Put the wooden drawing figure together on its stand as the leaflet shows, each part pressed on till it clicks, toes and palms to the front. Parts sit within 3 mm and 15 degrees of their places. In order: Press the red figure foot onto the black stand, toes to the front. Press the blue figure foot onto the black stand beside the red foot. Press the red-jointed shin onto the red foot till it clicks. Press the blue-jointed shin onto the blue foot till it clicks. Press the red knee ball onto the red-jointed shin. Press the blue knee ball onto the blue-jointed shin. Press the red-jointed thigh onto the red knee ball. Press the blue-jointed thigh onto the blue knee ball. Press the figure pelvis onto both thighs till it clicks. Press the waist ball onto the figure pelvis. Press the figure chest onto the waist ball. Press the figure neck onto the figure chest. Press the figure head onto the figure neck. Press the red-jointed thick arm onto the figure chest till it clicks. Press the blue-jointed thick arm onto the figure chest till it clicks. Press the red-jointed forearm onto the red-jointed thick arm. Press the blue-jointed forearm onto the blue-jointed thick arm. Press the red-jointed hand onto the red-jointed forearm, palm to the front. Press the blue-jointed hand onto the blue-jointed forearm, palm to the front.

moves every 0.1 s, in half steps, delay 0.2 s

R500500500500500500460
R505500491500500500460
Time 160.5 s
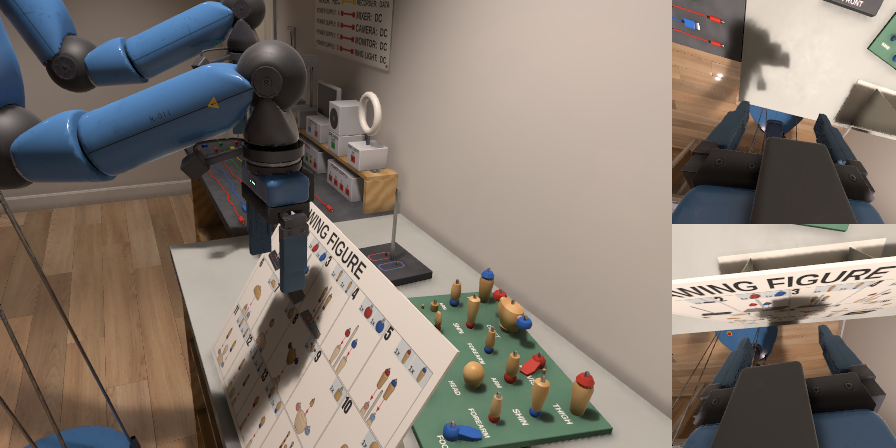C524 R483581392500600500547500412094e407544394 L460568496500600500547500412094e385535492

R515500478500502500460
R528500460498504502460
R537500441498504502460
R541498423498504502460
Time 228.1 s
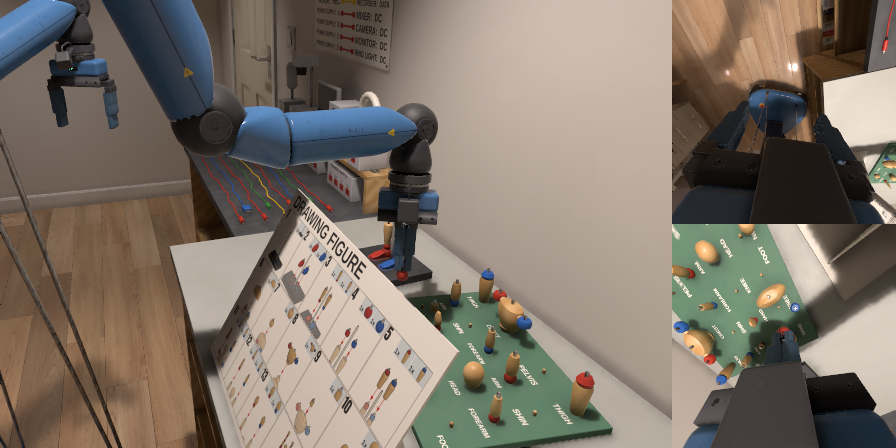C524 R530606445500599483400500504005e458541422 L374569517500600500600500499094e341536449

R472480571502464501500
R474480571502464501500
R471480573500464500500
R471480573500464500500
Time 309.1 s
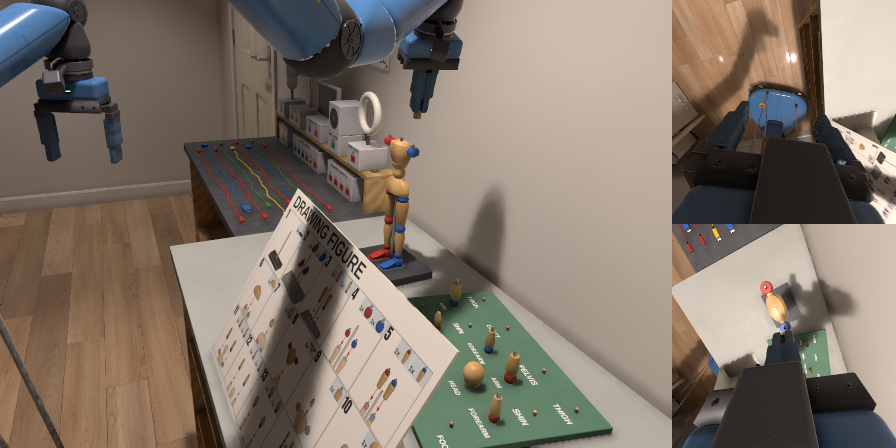C524 R539549486495596526599500517005e495513409 L397569461500600500600500499094e364536392

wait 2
R495506507498500499500
R492514516
R487522527
R485528533501500498500
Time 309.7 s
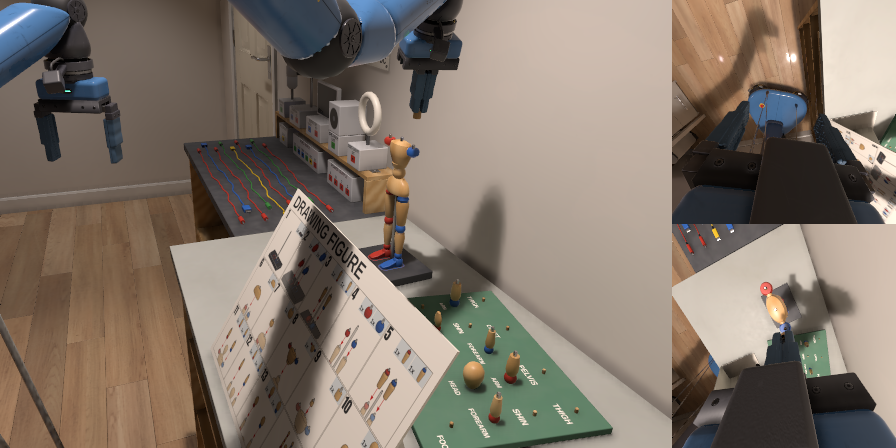C524 R538550487495597525599500517005e495512410 L397569460500600500600500499094e364536392

R484526528
R487520521
R492512514
R496506509500500500500
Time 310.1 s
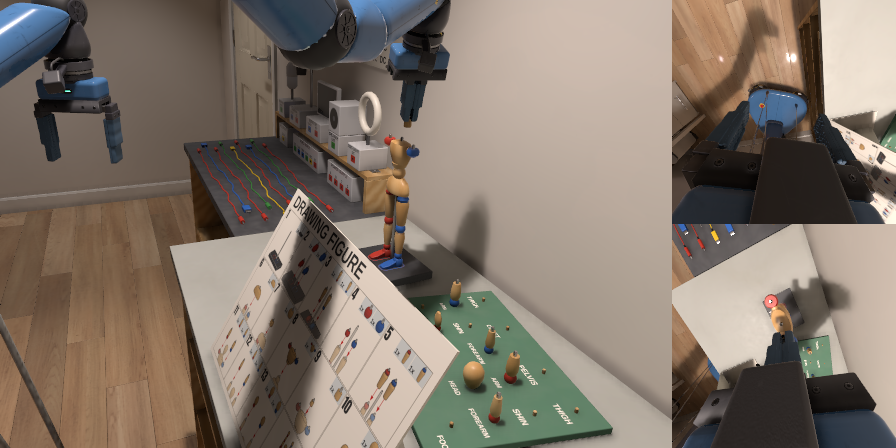C524 R535556493496597525599500517005e493510413 L397569461500600500600500499094e364536392

R498504506
R497504503
hold
hold
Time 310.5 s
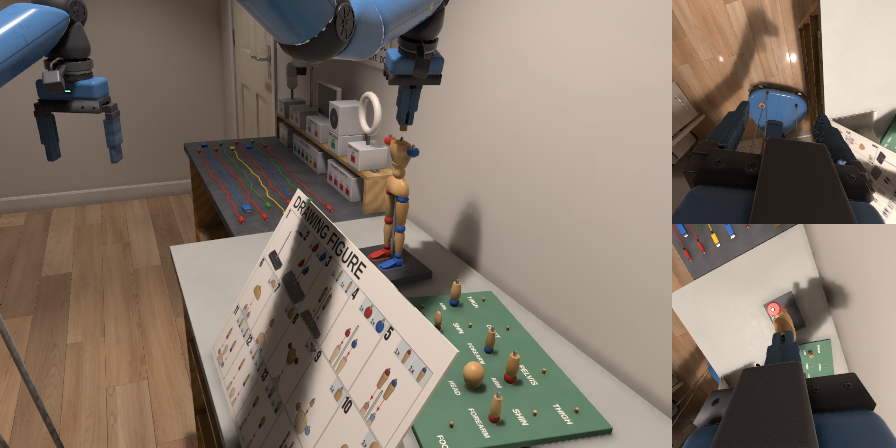C524 R534557495496597525599500517005e493509414 L397569461500600500600500499094e364536392

hold
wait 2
R500502500
R500506500
R500510500
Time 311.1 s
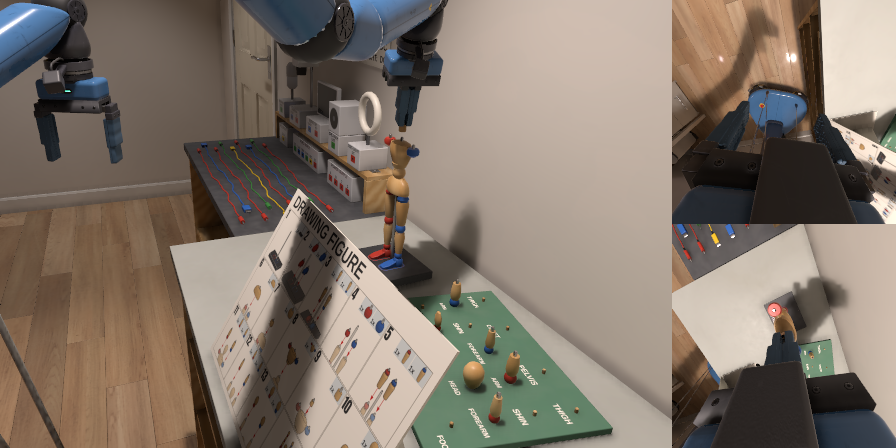C524 R534558495496597525599500517005e493509414 L397569461500600500600500499094e364536392

R500510500
R500508500
R500508500
R501510498
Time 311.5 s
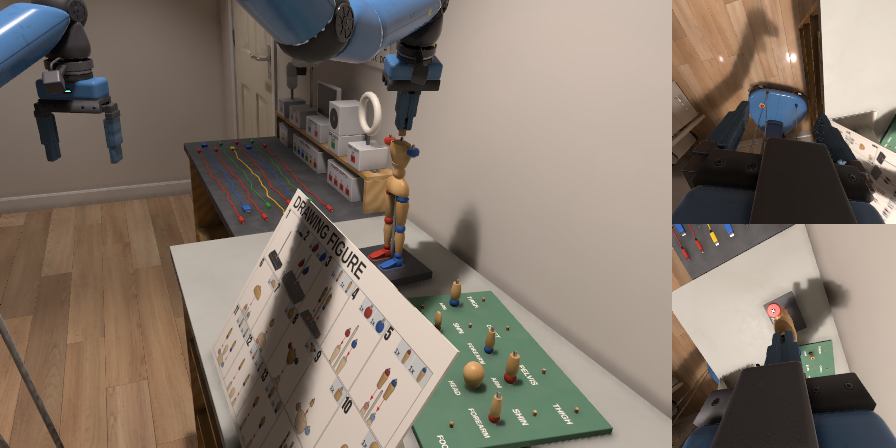C524 R534560495496597525599500517005e493509414 L397569461500600500600500499094e364536392

R501508498
R500508500
R498508499
R498508499
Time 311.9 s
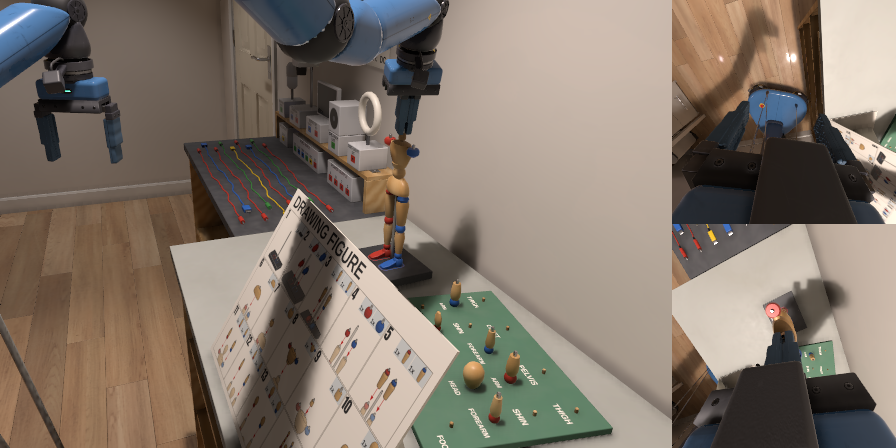C524 R534562495496597525599500517005e493509414 L397569461500600500600500499094e364536392

R500510500
R500514500
R500516500
R499518497
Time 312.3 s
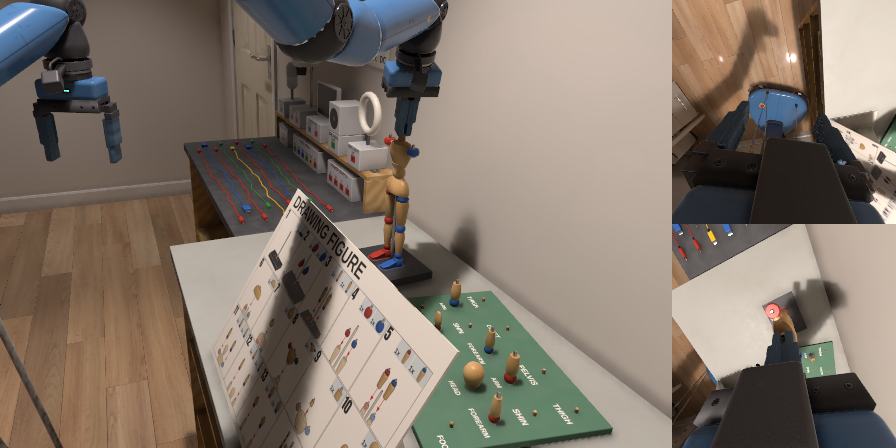C524 R534562495496597526599499517005e493509414 L397569460500600500600500499094e364536392

R499520497
R503502503500500500500
R502502501497500501500
hold
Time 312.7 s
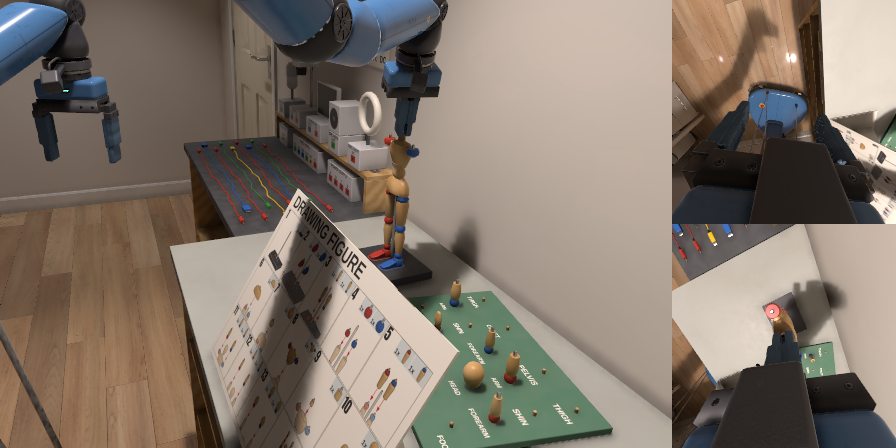C524 R534562495497596527599499517005e493509413 L397569460500600500600500499094e364536392

hold
hold
hold
R498500499
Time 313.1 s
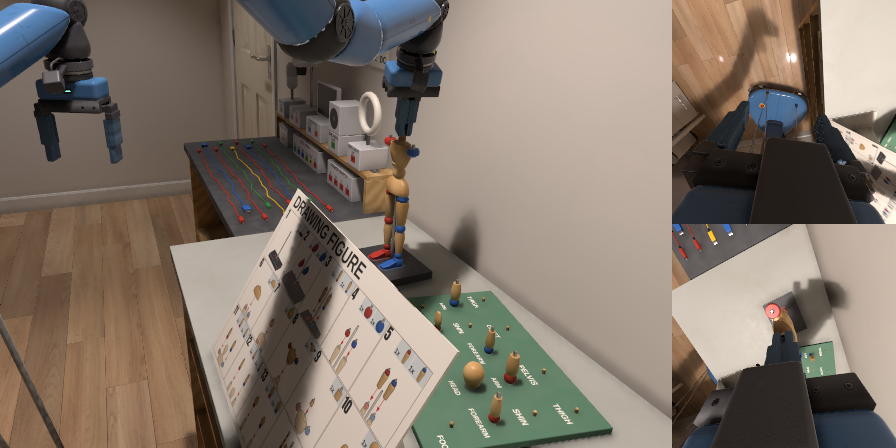C524 R534562495496597526599500517005e493509414 L397569460500600500600500499094e364536392

R498498499497500501510
hold
hold
hold
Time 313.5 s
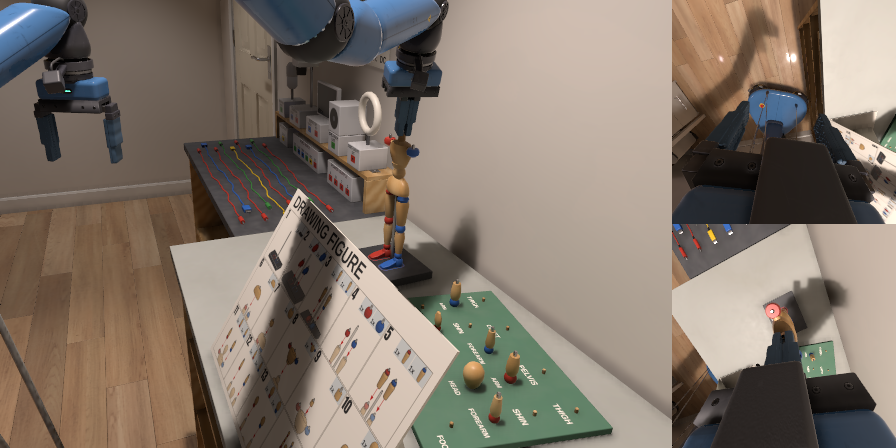C524 R534562495496597525599500517005e493509414 L397569461500600500600500499094e364536392

R501496498
R501484498
R502470494502500501529
R514466471
